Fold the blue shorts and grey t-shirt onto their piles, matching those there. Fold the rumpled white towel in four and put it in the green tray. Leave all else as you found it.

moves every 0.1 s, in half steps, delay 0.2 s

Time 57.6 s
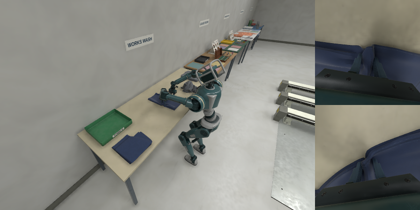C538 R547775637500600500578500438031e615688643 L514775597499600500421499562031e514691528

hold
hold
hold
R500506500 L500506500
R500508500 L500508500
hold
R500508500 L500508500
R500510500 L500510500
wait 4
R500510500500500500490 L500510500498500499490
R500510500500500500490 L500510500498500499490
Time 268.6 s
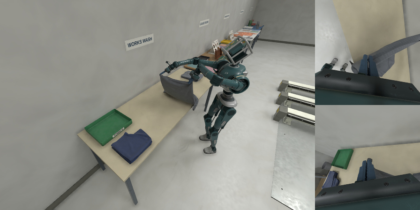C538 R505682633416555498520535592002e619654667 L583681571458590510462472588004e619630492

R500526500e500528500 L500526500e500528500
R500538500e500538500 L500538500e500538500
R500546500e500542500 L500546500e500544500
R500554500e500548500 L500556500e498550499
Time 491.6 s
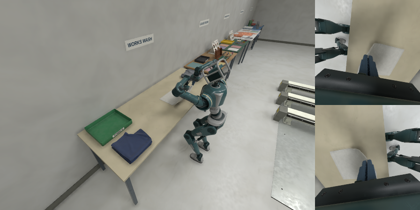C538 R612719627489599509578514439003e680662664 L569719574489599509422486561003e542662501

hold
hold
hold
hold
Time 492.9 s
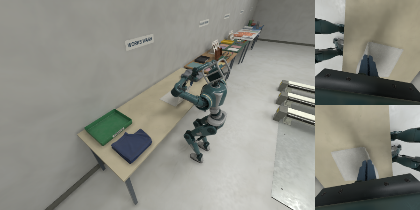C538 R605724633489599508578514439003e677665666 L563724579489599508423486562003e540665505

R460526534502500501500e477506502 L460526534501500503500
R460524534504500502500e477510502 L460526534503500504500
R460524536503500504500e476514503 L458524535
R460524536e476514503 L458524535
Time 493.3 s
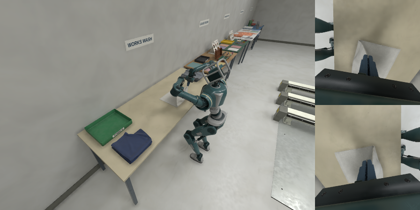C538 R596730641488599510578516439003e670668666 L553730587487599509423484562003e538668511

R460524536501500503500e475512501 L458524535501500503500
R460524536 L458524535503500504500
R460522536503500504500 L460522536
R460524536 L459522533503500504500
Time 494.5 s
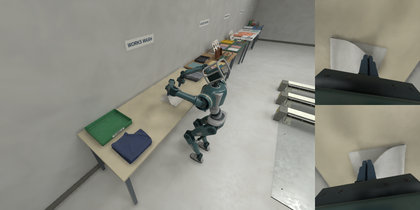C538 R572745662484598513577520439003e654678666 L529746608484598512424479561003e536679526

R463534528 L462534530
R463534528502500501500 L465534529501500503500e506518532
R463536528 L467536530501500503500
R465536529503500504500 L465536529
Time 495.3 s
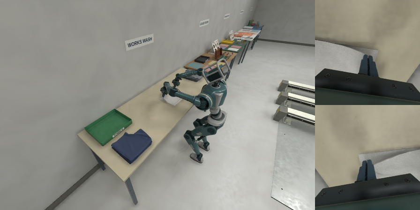C538 R555761676482597515576523439003e638692662 L512761621482597515424477560003e538692542

R466540528503500504500 L468540528501500503500
R469538525 L471538526
R481524515 L481524515
L493508505
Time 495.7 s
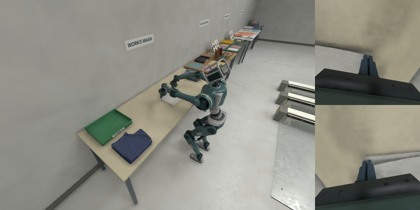C538 R549769681481597515576525440003e632699658 L506769626481597515424475560003e541698548

L500500500502500501500
L502500501
hold
hold
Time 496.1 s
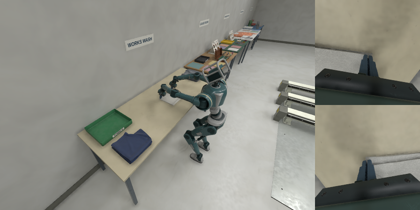C538 R548771682480597516576525440003e630702656 L505771628480597516424475560003e542701551

hold
R498500504504486497500
R497500505506472496500 L497502501
R498502504509466496500 L496502503502500501500
R497502505509466496500 L496502503
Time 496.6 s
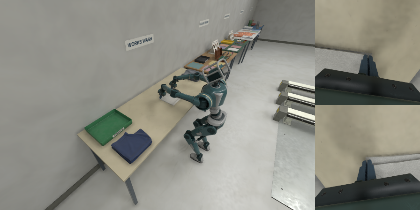C538 R547771682480597516578525443003e629702656 L505771628480597516424475560003e542701551

R497502505507466495500 L496500503
R498502504507466495500 L496502503
R498502504507466495500 L498502504501500503500
R497502505507466495500
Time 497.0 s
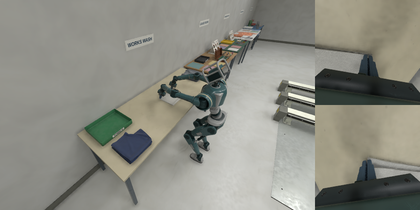C538 R547771683479596517591525466003e629703655 L504771628480597516424474560003e542702551

R497502505507466495500 L496500503
R498502504509466496500
R497502505509466496500 L496502503
R499502506507468495500
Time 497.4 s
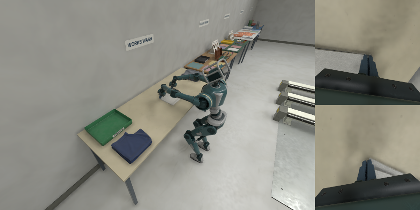C538 R546772684479596517597523491003e629704655 L503772629479596517425473560003e543702552

R500502504504480496500
hold
L498500499
hold
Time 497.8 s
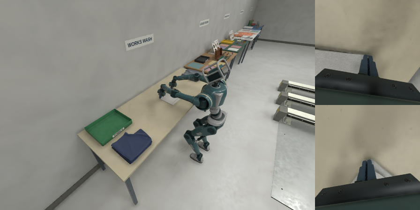C538 R546772685478596517597520513003e629704655 L503772629479596517425473560003e543703553

R500500500
hold
R500500500500500500517 L498500499502500501517
hold
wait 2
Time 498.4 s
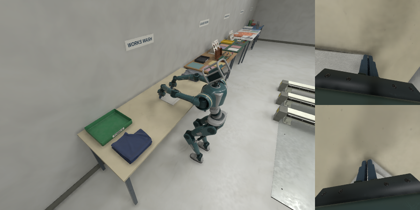C538 R546772685478596517597520513009e629704655 L503772629478596517425472560006e543703552

hold
hold
R500500500
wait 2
R506462496502500501505 L506462496499500502505
R512428490504498502509e527442523 L513428491501498503509
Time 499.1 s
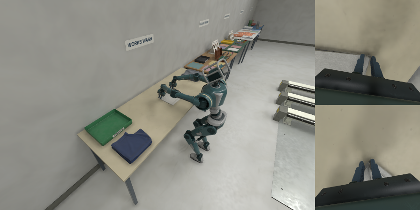C538 R546772685478596517597520513020e629704655 L503772629478596518425472560020e543702552

R519420489503492499500 L520422488501486498500
R520444488500484496503 L523444485501474494504
R519458489497480492500 L525456486500468491500
R522460488498480490504 L529458483501468489503
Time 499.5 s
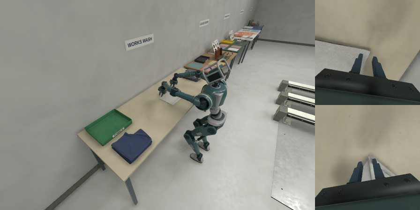C538 R549759683478596518597519517032e633696658 L506759627477596517421472554032e541695548

R522458488500480491500 L531460482501468489500
R522464488499482493503 L534464481500466491504
R523468489499480493500 L537468481500466491500
R525470490499480493504 L539472480501466489503
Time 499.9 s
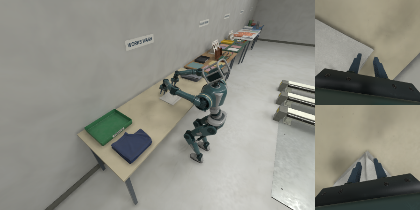C538 R553750681481597515594514531039e637690660 L512751623481597512409478534039e540688545

R525474490499480493500 L542474479501466489500e500470482
R525478490500480491504 L543478477500466491504
R527482491500480491500 L548482477500468491500
R527486491499482493503 L550486476501468489504
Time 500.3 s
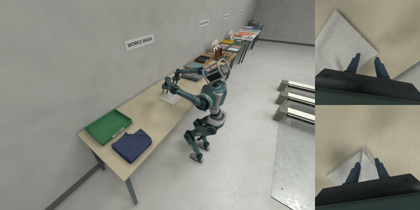C538 R558745679484598512589509545046e641686662 L521745619485598509402484509046e540682541

R529490492497482492500 L553490475501466489500
R528494494499482493500 L552494477500468491500
R518498496500488496500 L533496483501480494500
R507500499 L513498493
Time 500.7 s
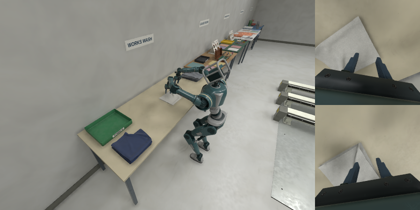C538 R564742677488599509582505557050e645684664 L532742614490599507401491485050e539678537

hold
hold
hold
hold
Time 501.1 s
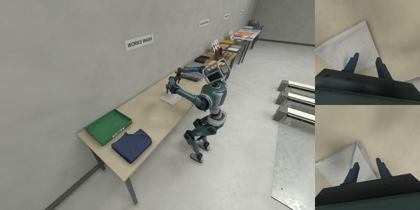C538 R566741677489599509580503560050e647684665 L534742612492599507402493479050e539676535

hold
L499502502
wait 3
B502498505
B508492519
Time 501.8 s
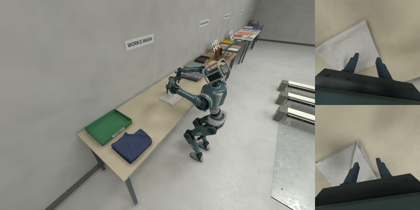C538 R566742677489599509580503560050e647684665 L534742613492599506402493480050e539677535

B517483536
B524477550
B526475555
B524477551
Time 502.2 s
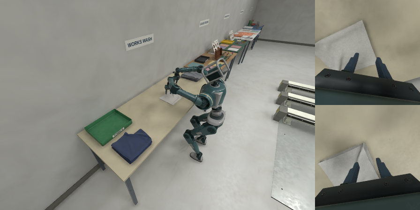C538 R556741676488599508575503565050e640684669 L529742610491599506404493473050e540677534

B518482539
B509491519
hold
hold
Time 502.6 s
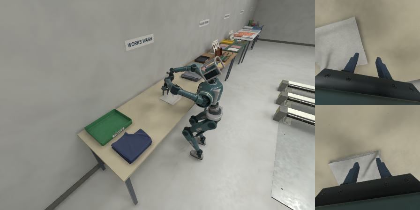C538 R537742675488599506566503575050e619684680 L520742606491599504409493460050e541677531

hold
hold
hold
hold
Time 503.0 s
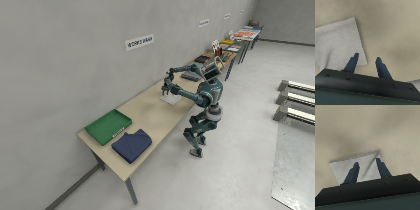C538 R538742675487599507566503575050e619684679 L520742606490599505409493460050e541677531

R494504490499500497500 L546502494503490499500
R488510480498500495500 L590504490504480500500
R485514472498500495500 L607506492506474501500
R485518472498500495500 L602510498505474498500
R485524472498500495500 L590516508505474498500
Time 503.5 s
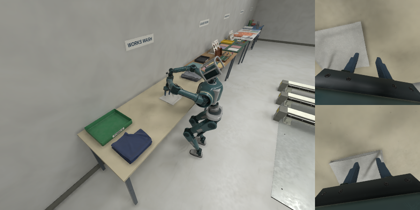C538 R537743673489599506566503575050e617684678 L529742605490599506411494454050e541675528

R484528470498500495500 L580520516505474498500
R485530468498498495500 L568524525505478498500e511488539
R485534468 L559528534504482500500
R486542466499500497500 L553542541504484500500
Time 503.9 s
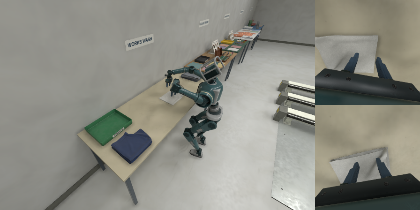C538 R533748666494600504566501575050e610688672 L551746606489599508423497436050e543671533

R487550464499500497500 L551558546503486499500
R486558461497500496500 L547570553503486499500
R487558464 L542570555503488499500
R492538476 L527546536
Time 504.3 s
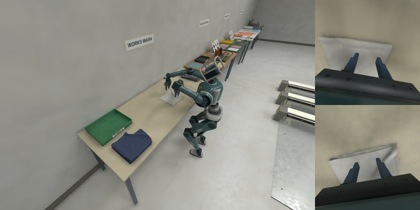C538 R530756659496600504566500575050e606692668 L561754614488599509430498428050e545672543

R498512490500498500500 L509516513502498501500
hold
L500500500
R499504502 L500504500
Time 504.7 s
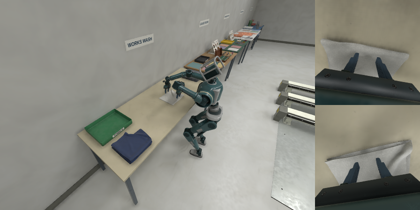C538 R529764654497600503565500576050e603697665 L566764622488599509435499424050e548678554

R499518502 L500518500
R497536501498498499500 L502534501499498497500
R497544501496498498500 L501542503
R497542501 L501540503499498497500
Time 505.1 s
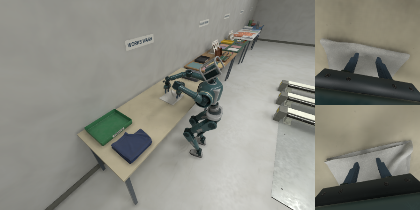C538 R529766654497600502565500576050e603699664 L566766622488599510435500424050e547680555

R498524499 L502526501
hold
R500500500
hold
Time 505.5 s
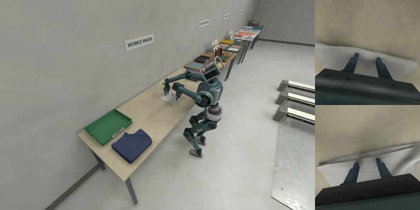C538 R528773654498600501565500576050e602702663 L567773622490599509436500424050e547683556

hold
R500504500 L498502499
R500508500 L498506499
R500510500 L500508500
R500508500 L499508502
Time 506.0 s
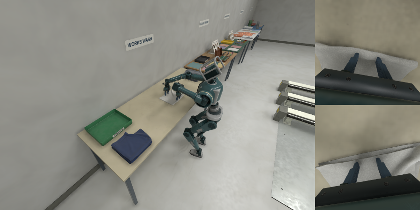C538 R528774654498600501565501576050e602702663 L566773622490599509436500424050e547683556

R500508500 L499510502
R500510500
hold
R500510500498500499490 L500508500500500500490
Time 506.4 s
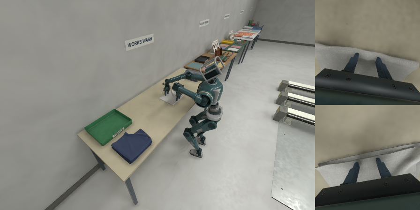C538 R528774654498600501565501576050e602703663 L566774622489599509436500424050e547684557

R500510500498500499490
hold
hold
R500510500501500498490 L500508500498500499490
R500510500501500498490 L500508500498500499490
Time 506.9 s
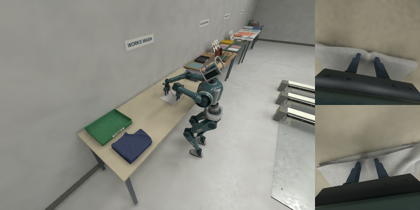C538 R528774654498600500565501576040e602703663 L566774622489599509436500423041e547684557

hold
hold
R502512501500500500492 L501510498500500500491
hold
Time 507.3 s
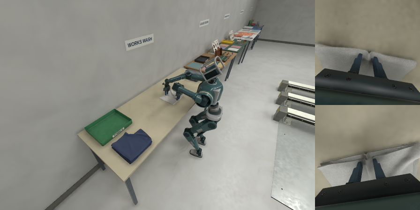C538 R528774654498600501565500576031e601703663 L566774622489599509436500423032e547684557

R502510501
hold
R502510501499500497490 L498508499498500499490
R502510501498500499490 L498508499498500499490
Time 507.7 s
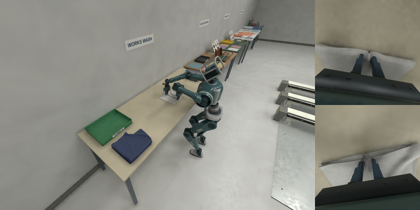C538 R528774654498600501565501576024e602703663 L566774622489599509436500423024e547684557

R501512498498500499492 L500510500498500499491
hold
L501508498
hold
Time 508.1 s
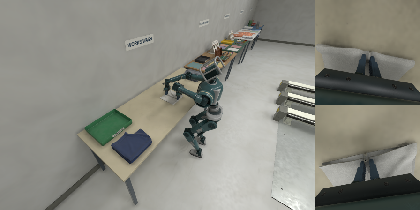C538 R528774654498600501565501576013e602703663 L566774622489599509436500423012e547684557

R500510500500498500494 L501510498500500500494
hold
R502512501501500498494 L501510498498500499495
R502512501499500497494 L501510498498500499495
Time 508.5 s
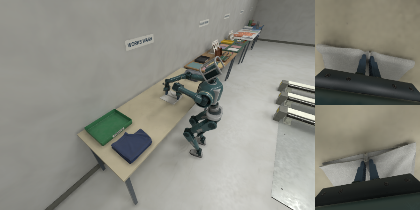C538 R528774654498600501564501577011e602703663 L566774622489599509436500423010e547684557

R500510500498500499495 L501508498498502499495
hold
L500510500
R502512501
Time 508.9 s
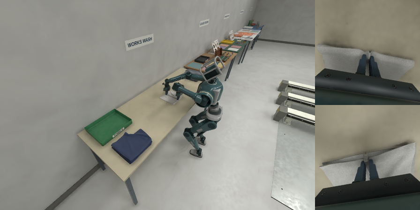C538 R528774654498600501564501576011e602703663 L566774622489599509436500423010e547684557

hold
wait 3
R500486500498500495500 L501484498499500497500
R500460500497500492500 L501458498496500494500
R500442500495500493500 L501440498495500493500
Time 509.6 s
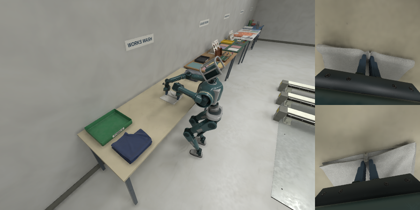C538 R528774654498600500564501576010e602703663 L566774622489599509436500423010e547684557

R501436498495500493500 L501436498496500494500
R501436498495500493500 L503436499496500496500
R499436497496500494500 L501436498496500496500
R500434500496502498500 L501432498496502498500
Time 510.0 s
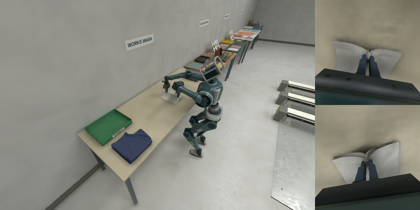C538 R528762654504600497564500577009e601699661 L566762622493600506436501423010e547680554

R500430500497504501500 L499430497497504501500
R502430501499504502500 L499430497497504501500
R504432502499504502500 L498432495497504501500
R504436500499506502500 L497436492497504501500
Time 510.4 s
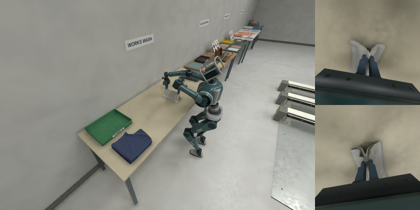C538 R528748654505600494566501575009e600693660 L566747621494600504434499425010e548674551

R504444500497506501500 L497444492499506502500
R504454502496510503500 L495454493498510504500
R502462501496514507500 L491462491495514506500
R505468503495520509500 L488468489494520508500
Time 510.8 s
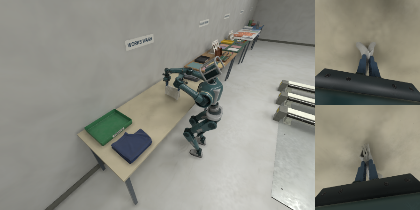C538 R529733654503600492569503572009e602685661 L566733620492600503431497428009e550667547

R507470504495524509500 L485470486495524511500
R509472505494524508500 L480472483495524511500
R509474505493524510500 L473474482493524510500
R510476507495526511500 L471476481493524510500
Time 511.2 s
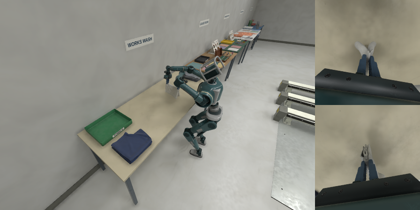C538 R531727655495599489579510560009e608682667 L562727617486599500421489440009e551664545

R512478508495526511500 L470478480495524511500
R512478506495524511500e535482529 L468480479495526511500e501486476
R512482506493524510500 L467482481495526511500
R511484505495524511500 L466484483494524508500
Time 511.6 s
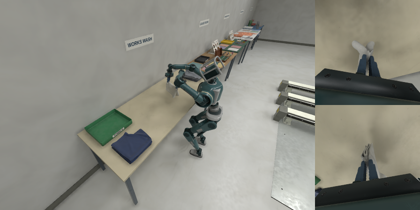C538 R533722656486598487587518546009e613680672 L557722613479598499413481454009e550662542

R509486505495526511500 L464484482494524508500
R508486502495526509500 L465486485495524511500
R508488502495524509500 L467488486495526511500
R504490500496524512500 L467492490496524512500
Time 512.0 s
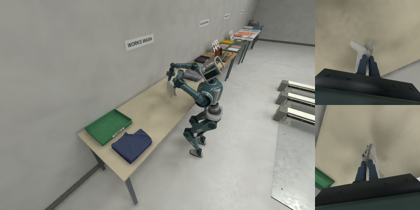C538 R535719657477596487592526529009e620677677 L549719609473596500408474471009e550661537

R503492499498524513500 L468492493500524513500
R503492499502524514500 L467492494502524514500
R503492499503524513500 L466492496503524513500
R502494501503524513500 L465494498503524513500
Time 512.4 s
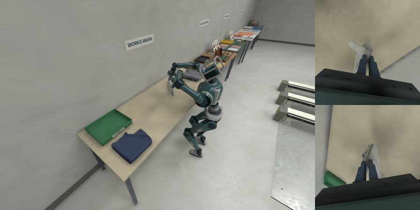C538 R536717657467594490593535512009e626675681 L543717607464593504407465488009e549661533

R502494501503524513500 L463494497502524514500
R503492499502524514500 L462492499502524514500
R501492498502524514500 L462492501502524514500
R501494498503524513500e514480498 L461494502501522512500
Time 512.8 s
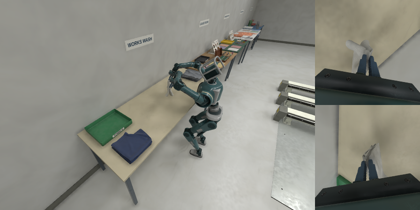C538 R536715657455589499589545494009e631673683 L534715607456589514411455506008e547662526

R501494498503524513500 L458496503503524513500
R502494496502522514500 L458494503502524514500
R502494496502524514500 L457494505502524514500
R501494498503524513500 L458496508502524514500
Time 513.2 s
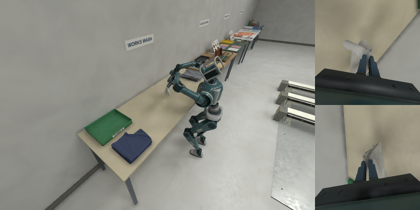C538 R537714656449585508583552482008e633670683 L526714608451585522417448518008e546664522

R500496496503524513500 L456496507502524514500
R499498493503524513500 L455496509502524514500
R499498493503522513500 L460496509503522513500e497508483
R499498497503514508500 L475500505e498504490
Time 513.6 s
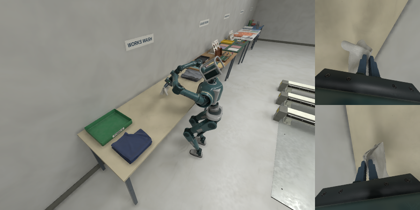C538 R537713655442579520572561468008e633666681 L516713609447579533428438533008e544668517

L490498502501504503500
hold
hold
hold
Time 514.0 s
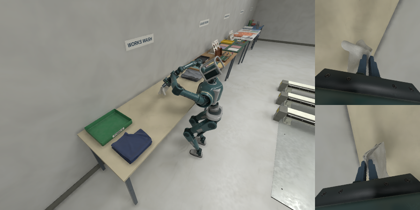C538 R536713654441577524568564464008e633665680 L513713610447577536432436536008e544668516

hold
hold
hold
hold
